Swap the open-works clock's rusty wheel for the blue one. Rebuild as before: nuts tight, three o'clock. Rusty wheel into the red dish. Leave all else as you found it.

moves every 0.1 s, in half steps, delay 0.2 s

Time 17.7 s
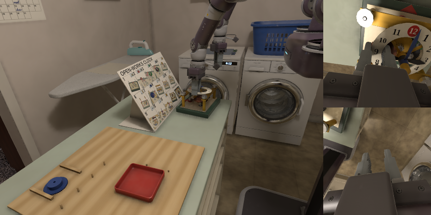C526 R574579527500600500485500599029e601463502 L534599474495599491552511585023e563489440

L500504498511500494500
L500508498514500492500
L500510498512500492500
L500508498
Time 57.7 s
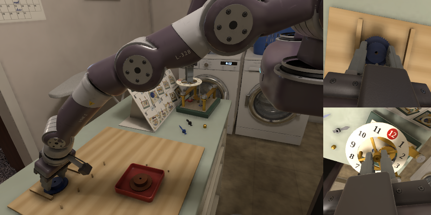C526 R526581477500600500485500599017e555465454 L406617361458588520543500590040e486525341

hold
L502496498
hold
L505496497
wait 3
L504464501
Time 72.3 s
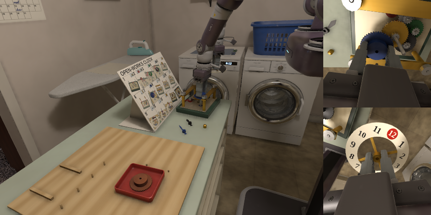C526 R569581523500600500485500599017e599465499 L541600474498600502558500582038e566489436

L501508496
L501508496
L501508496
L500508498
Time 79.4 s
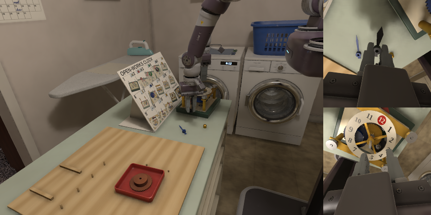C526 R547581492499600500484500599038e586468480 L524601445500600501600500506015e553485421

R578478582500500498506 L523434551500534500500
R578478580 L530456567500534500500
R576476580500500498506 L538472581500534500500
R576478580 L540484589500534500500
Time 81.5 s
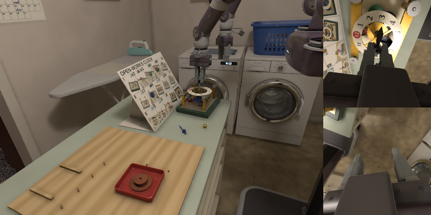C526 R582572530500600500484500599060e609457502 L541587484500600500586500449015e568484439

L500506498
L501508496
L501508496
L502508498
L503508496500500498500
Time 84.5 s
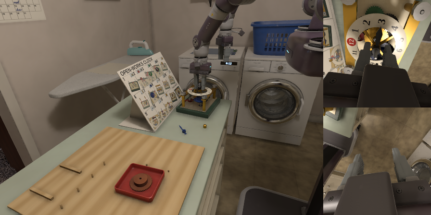C526 R582572530500600500484500599060e609457502 L541593484500600500586500449027e568487439

L465480418500482500500
L457496404500478500500
L454502400498476500500
L454502398498476500500
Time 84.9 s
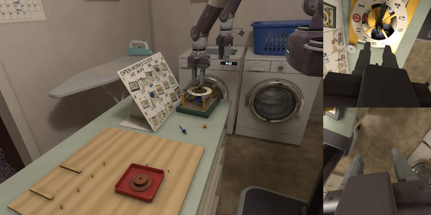C526 R582572530500600500484500599060e609457502 L535586471500600501591500458027e563478431

L454502398500476500500
L454504398500476500500
L458514400498474500500
L459526407498472500500
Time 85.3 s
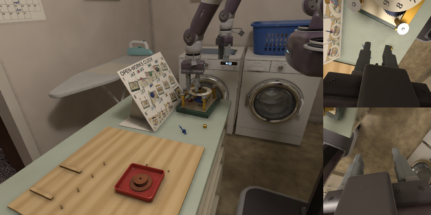C526 R582572530500600500484500599060e609457502 L525587450500600501597500474027e556474419

L468546425498470500500
L474564444498466502500
L483582462500464502500
L489594473500466502500
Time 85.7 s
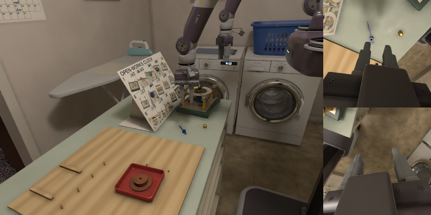C526 R582572530500600500484500599060e609457502 L517594433501600501600499496027e548480412

L494588478500470502500
L495570485500474502500
L498540491
L501512496
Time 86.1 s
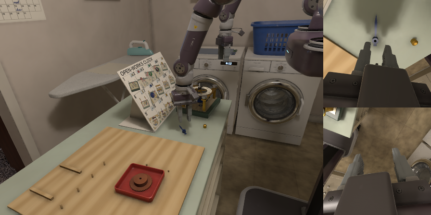C526 R582572530500600500484500599060e609457502 L514615427501600500598499522027e543496411

hold
hold
hold
hold
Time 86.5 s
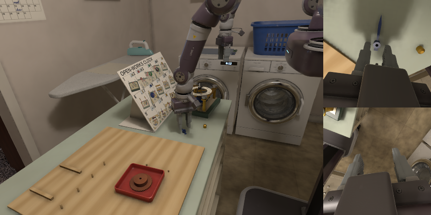C526 R582572530500600500484500599060e609457502 L514616427500600500597500523027e543497411

L500498500
hold
L502498500
L502498500500498500500
hold
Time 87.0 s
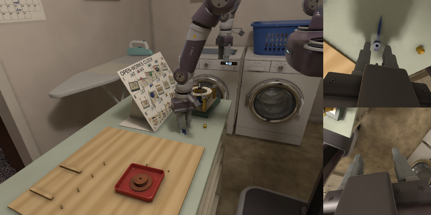C526 R582572530500600500484500599060e609457502 L514616427500600500597500523027e543497411

hold
L500504498
L501508496
L503510496
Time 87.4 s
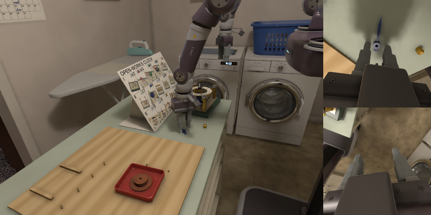C526 R582572530500600500484500599060e609457502 L514617427500600500597500524027e543498411

L502510498
L502510498
L500508498
L500508498
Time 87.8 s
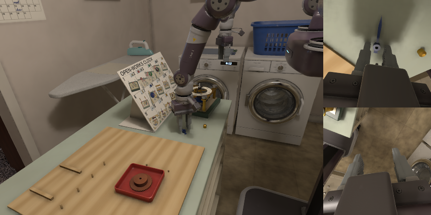C526 R582572530500600500484500599060e609457502 L514619427500600500597500524027e543500411

L502510498
L502510498
L500508498
L500504498
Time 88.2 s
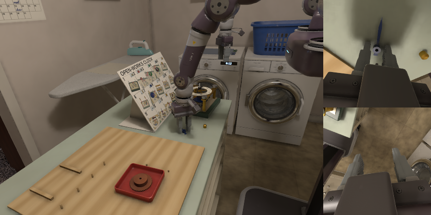C526 R582572530500600500484500599060e609457502 L514621427500600500597500524027e542502411

hold
hold
L502498498502500500473
hold
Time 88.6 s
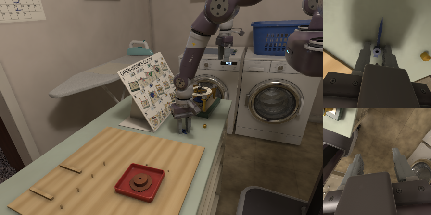C526 R582572530500600500484500599060e609457502 L514622427500600500597500524024e542503411

L502498498500500500500
hold
hold
hold
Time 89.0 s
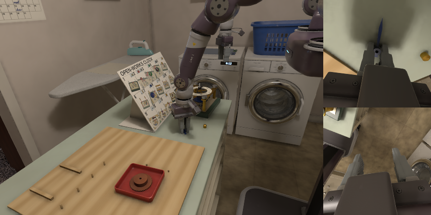C526 R582572530500600500484500599060e609457502 L514622427500600500597500524015e542503411

L502470500500498500500
L502438502500494500500
L506412509500484500500
L511400516500472500500
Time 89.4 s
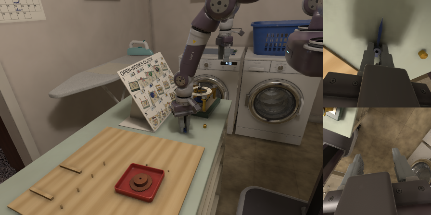C526 R582572530500600500484500599060e609457502 L514616427500600500597500526015e543497411

L512398523500466498500
L517404530500466498500
L524418547500466498500
L532436565500468498500
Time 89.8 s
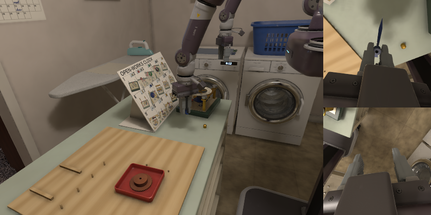C526 R582572530500600500484500599060e609457502 L517595432499600500588500547015e549479412

L539462581500472498500
L545480594500476498500
L548490599500478498500
L548494599502478500500
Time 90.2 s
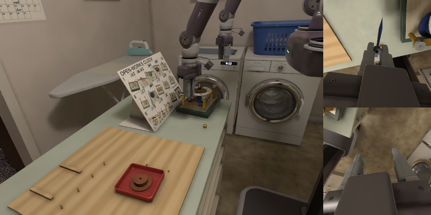C526 R582572530500600500484500599060e609457502 L525586448500600500576500565015e556474420

L548494599502478500500
L549494597502478500500
L547494595502478498500
L543496586504480499500
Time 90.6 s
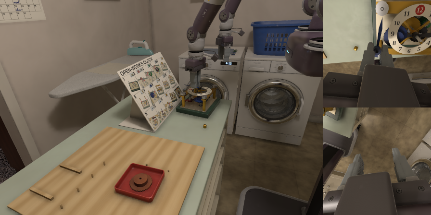C526 R582572530500600500484500599060e609457502 L535585470500600499565501576015e564478432

L531504563502486500500
L518512536502492500500
L508510514
L504502503502498500500
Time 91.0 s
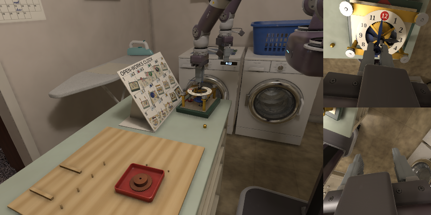C526 R582572530500600500484500599060e609457502 L541587483500600499556501583015e568483439

hold
hold
hold
hold
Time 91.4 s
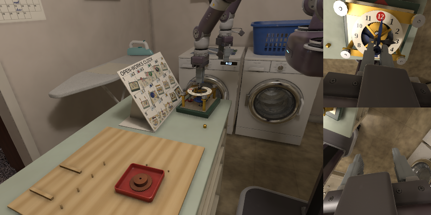C526 R582572530500600500484500599060e609457502 L542587484500600500555500583015e568484439

hold
L501498496
hold
L501498496
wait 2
L500500498
L500504498
L498506498500498500500
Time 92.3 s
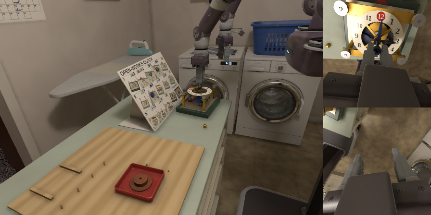C526 R582572530500600500484500599060e609457502 L541587484500600500556500583015e568484439

L498508498
L500508498
L503508496
L503510496
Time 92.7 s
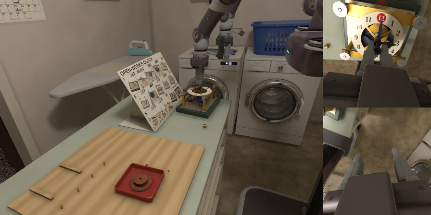C526 R582572530500600500484500599060e609457502 L541589484500600500555500584015e568486439

L501512496
L501512496
L501512496
L501512496
